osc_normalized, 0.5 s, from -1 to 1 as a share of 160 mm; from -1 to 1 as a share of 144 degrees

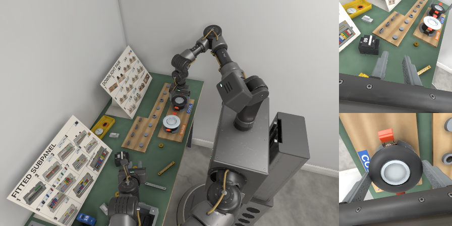R 395 -402 58, 1 0 -100, 100 1 1, 102. L 449 146 161, 30 -78 -54, -93 -36 0, 30. Base. Camera 148 536 1024, 21 -63 -75, -95 -30 -2

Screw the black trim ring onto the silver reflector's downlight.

[-0.004, 0.002, -0.034, -0.001, 0.001, 0.000, -0.68, 0.000, 0.000, 0.000, 0.000, 0.000, 0.000, 0.46, 0.000, 0.000, 0.000]
